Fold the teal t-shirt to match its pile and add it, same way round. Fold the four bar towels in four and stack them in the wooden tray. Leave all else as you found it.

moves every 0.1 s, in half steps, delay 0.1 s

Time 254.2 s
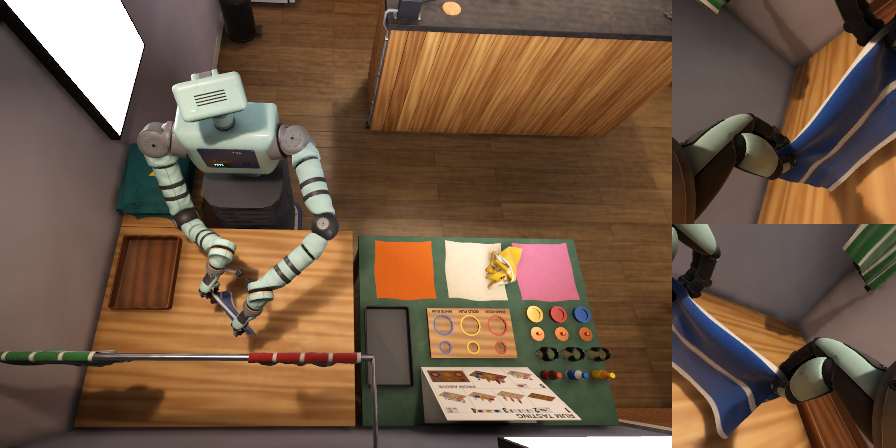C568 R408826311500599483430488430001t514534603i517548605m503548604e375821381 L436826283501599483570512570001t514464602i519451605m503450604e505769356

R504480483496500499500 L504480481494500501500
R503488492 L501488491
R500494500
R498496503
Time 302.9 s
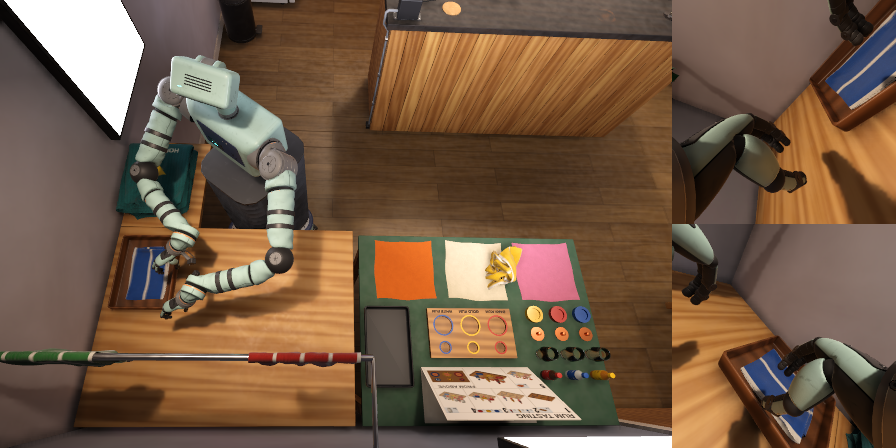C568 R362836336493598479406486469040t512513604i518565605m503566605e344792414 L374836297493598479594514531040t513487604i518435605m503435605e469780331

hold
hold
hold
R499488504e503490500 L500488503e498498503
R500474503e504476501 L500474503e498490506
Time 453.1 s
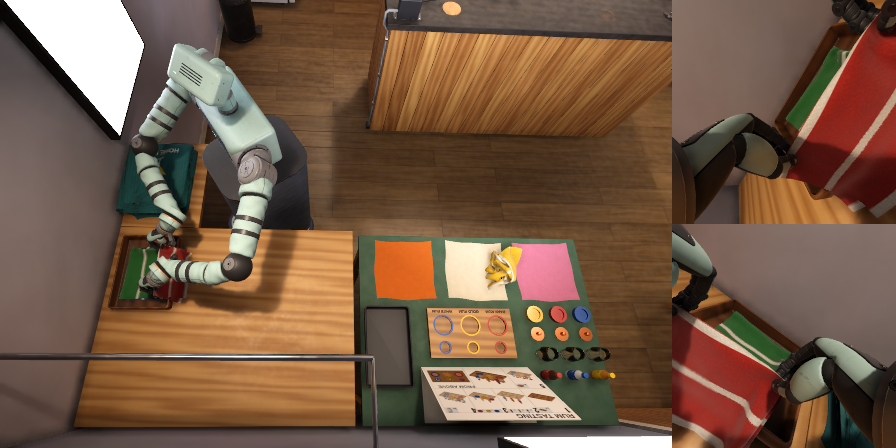C568 R346843360500597476400500500000t513536602i517548604m504549604e342787438 L346844319500597476600500501001t514464603i517451605m503450604e439773323

R465504512 L466502510
R466504510 L466504510
R467504508 L467506508
R467504508 L468506507
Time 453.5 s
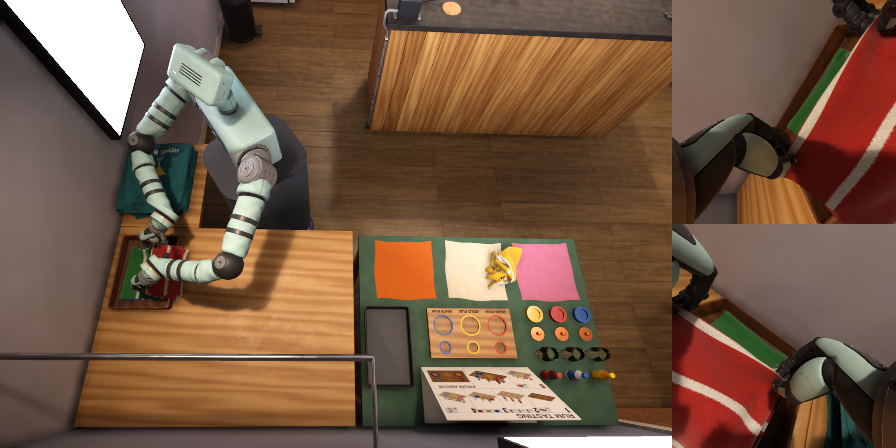C568 R338845361500597476400500500000t513536602i517548604m504549604e338787441 L339845321500597476600500501001t514464603i517451605m503450604e431775325

R469506510 L468504507
R467506508 L468506507
R468508507 L469508505
R470512504 L470510504498500499500
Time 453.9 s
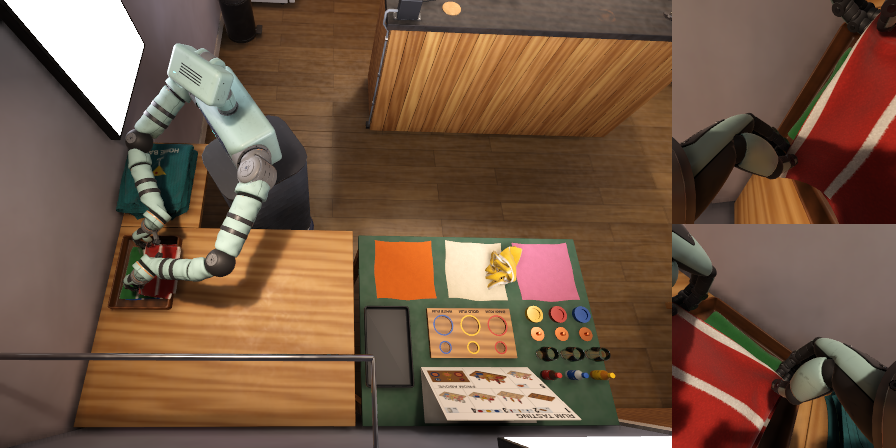C568 R330848362500597476400500499000t513536602i517549604m504549604e335788444 L330848322500597476600500501001t514464603i517451605m503450604e422778329

R472514505500500497500 L470514504
R472516505 L472516502498500499500
R470518504 L473518503498500499500
R472518505500500497500 L473518503498500499500
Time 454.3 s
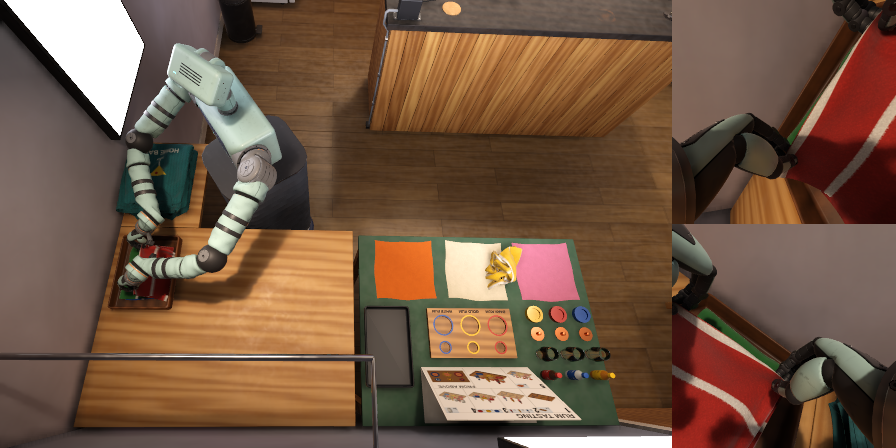C568 R325852362502597476400502499000t513536602i517549604m504549604e335789445 L325852322502597476600498501001t514464603i517451605m503450604e417781332

R475518504 L473518503
R473520503 L473518503500500497500
R473520503500500497500 L476520503500500497500
R477520505 L476520503500500497500
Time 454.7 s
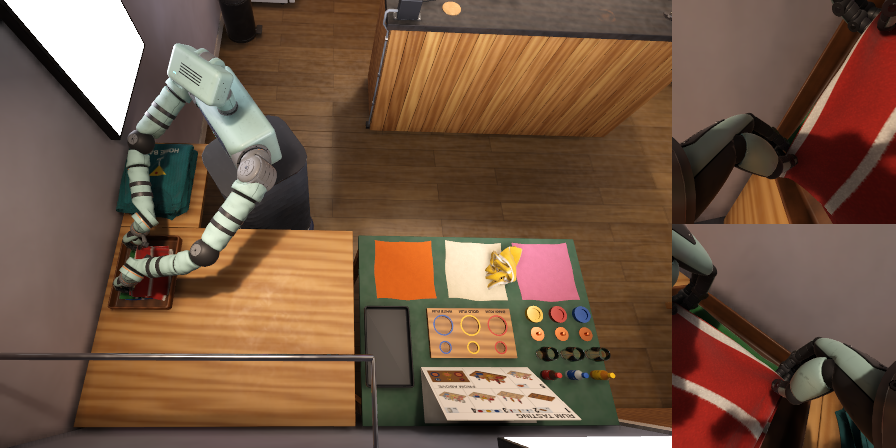C568 R318857362503597476400503499000t513536602i517549604m504549604e336791445 L318857322504597476600496501001t514464603i517451605m503451604e409785338

R482516504500500497500 L480516503
R488510504 L488508504498500499500
R495502504 L496502502
L500498503
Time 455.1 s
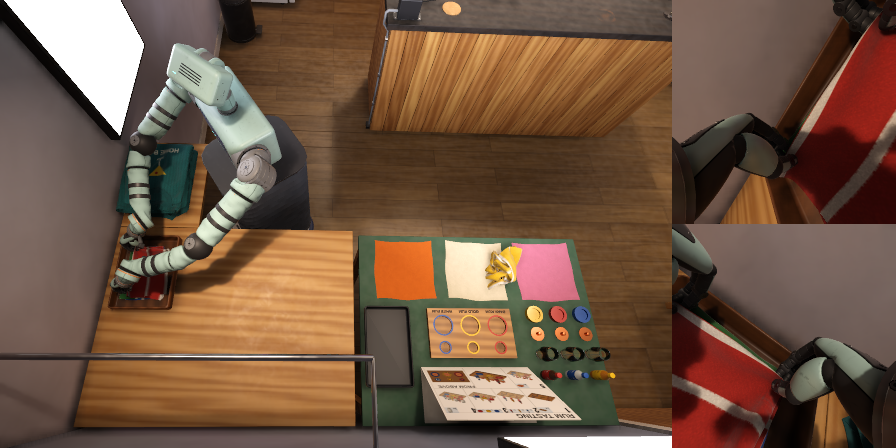C568 R314861363505597476400505499000t513536602i517549604m504549604e337792444 L314861322505597476600495501001t514464603i517452605m503451604e402788344

hold
hold
R500496503
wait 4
R499498504 L500496503
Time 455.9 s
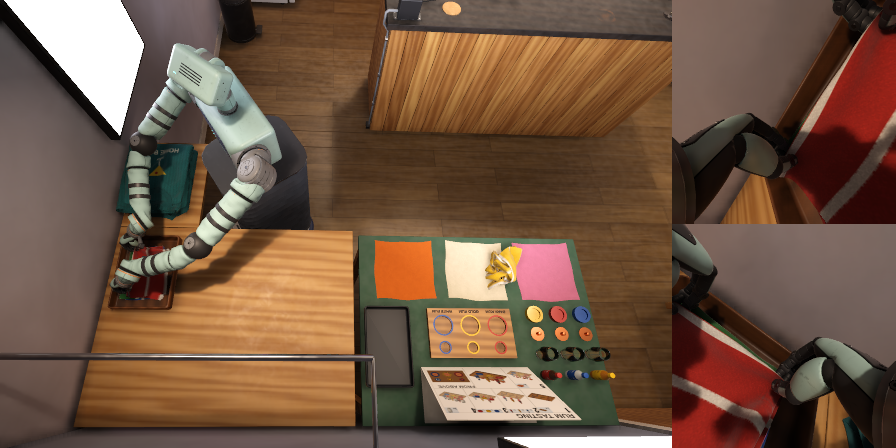C568 R314861362505597476400505499000t513536602i517549604m504549604e337792444 L314861322505597476600495501001t514464603i517452605m503451604e402788345

R498498503 L498496503
R495498504 L496498502
R492498504 L495500504
R495500504 L497498505
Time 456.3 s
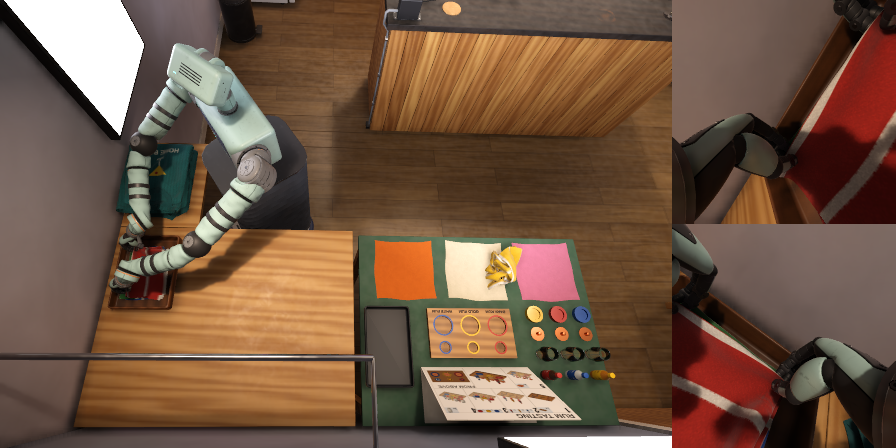C568 R313861362505597476400505499000t513536602i517549604m504549604e338792444 L313861322505597476600495501001t514464603i517452605m503451604e401789346

R498498503 L498496503
R499496504
R499496504
hold
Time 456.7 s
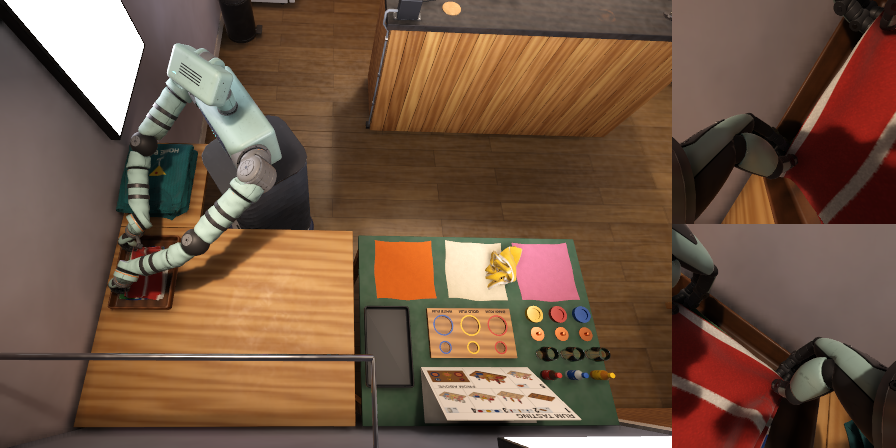C568 R312861362505597476400505499000t513536602i517549604m504549604e338792444 L312861322505597476600495501001t514464603i517452605m503451604e399789348

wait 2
Rt502512495i500490496m500496499 L502496504t500487494i500512495m500503499
R498496503t502516492i500487494m500495498 L500496503t500486494
Rt502511496i500490497m500496499 L500494503t500491497i500509497m500502500
R498496503t501500500i500498499m499500500 L499494504t499501500i500502499m500499501
Rt500492502i500503501m499503501 L499496504t498508501i500497500m500497501
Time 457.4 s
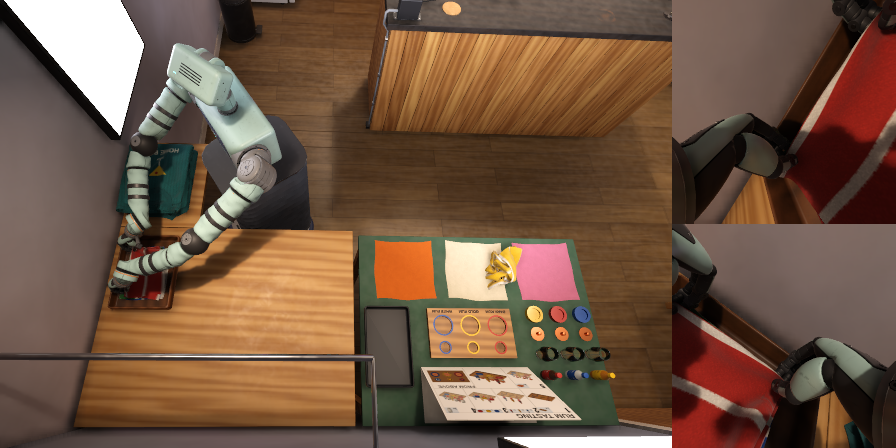C568 R312861362505597476400505499000t513536602i518548605m504549604e338792444 L312861322505597476600495501000t515464603i518451605m503451604e399789349

R498494503t499490502i500504501m500504501 L499496504t498509501
Rt499489502i500507501m500505501 L499494504t498511502i500494501m500496501
R498496503t500495500i500503500m500502500 L499494504t499506501i500496501
R498496503t500495500i500504500m500504500 L500494503t500505500i500495500m500496500
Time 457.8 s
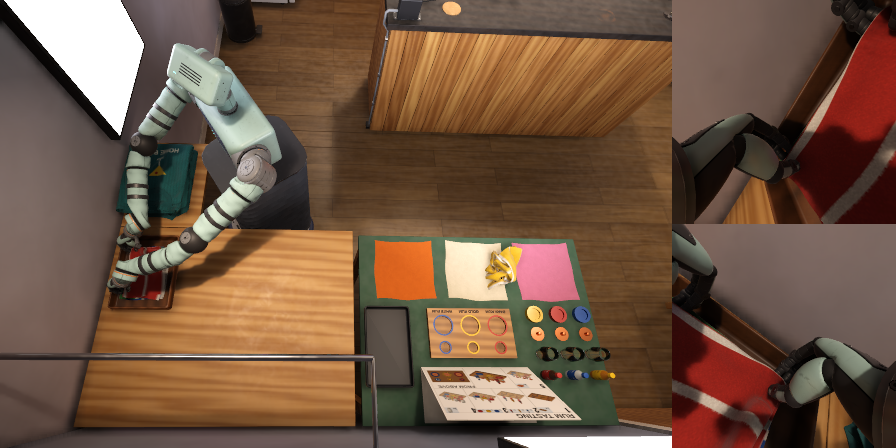C568 R311861362505597476400505499013t513527604i518552606m504553605e338792444 L311861322505597476600495501013t513473604i518448605m503448605e397790350

R498496503t500499500i500501500m500502500 L499494504t500501500i500499500m500498500
Rt500496500i500504500m500505500 Lt500504500i500496500m500496500
R499496504 L501496506
hold
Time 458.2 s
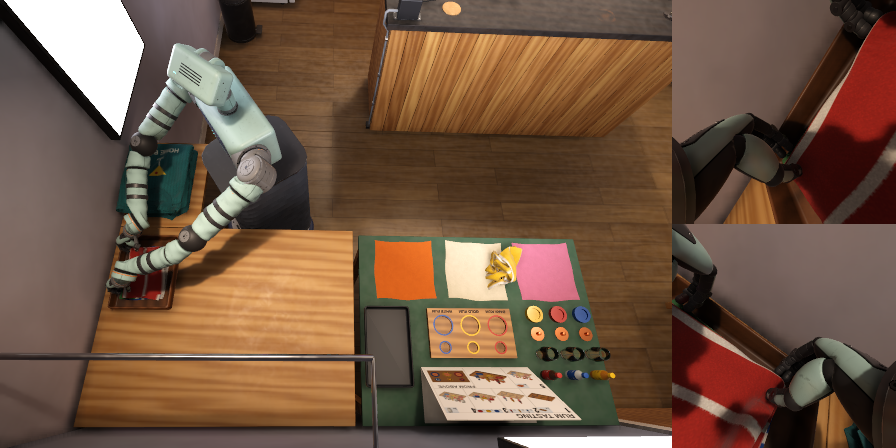C568 R310861362505597476400505499020t512523604i518556605m503556605e338792444 L310861322505597476600495501021t512477605i518444606m503444605e396790352

R500496503 L502494504
hold
hold
L505494503
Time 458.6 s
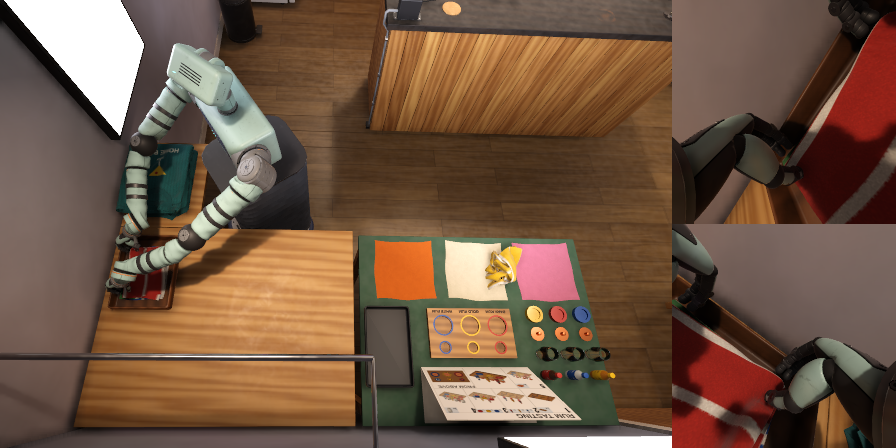C568 R310861362505597476400505499025t512520604i518558605m503559605e338792444 L310861322505597476600495501026t512480605i518442606m503442605e396790352

hold
R502496504
hold
R501496506
Re498494496
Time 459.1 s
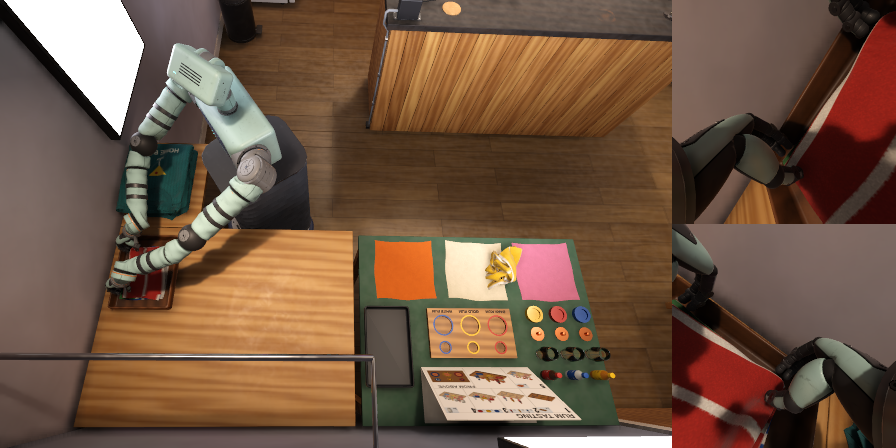C568 R310861362505597476400505499025t512520604i518558605m503559605e338792444 L310861322505597476600495501026t512480605i518441606m503442605e396790352

hold
hold
R495490504499500502500 L497490505
R488484504499500504500i500501500 L489484505499500504500m500499500
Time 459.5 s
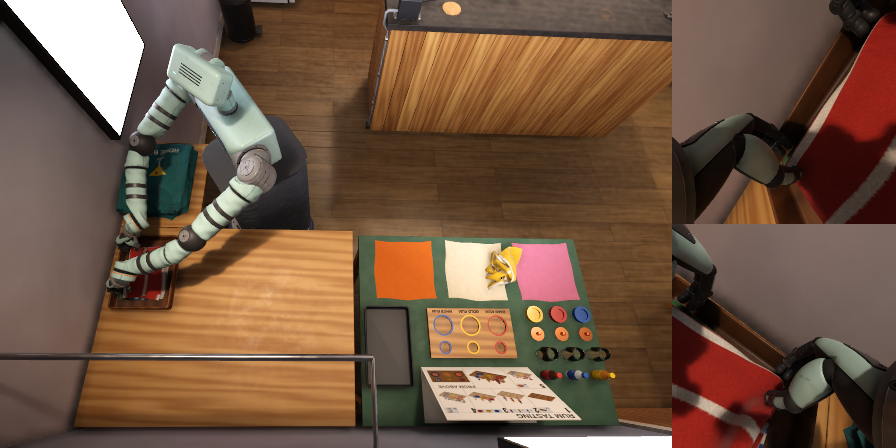C568 R310861363505597476400505499025t512520604i518558605m503559605e337791444 L310861321505597476600495501026t512480605i518441606m503442605e396790352

R489476505500500507500 L491474506499500509500
R495468504500500510500t500499500 L497466505500500510500t500501500i500499500
R500464503500500510500 L503462502500500510500
R503462502500500510500t500499500i500501500m500501500 L508460503500500510500
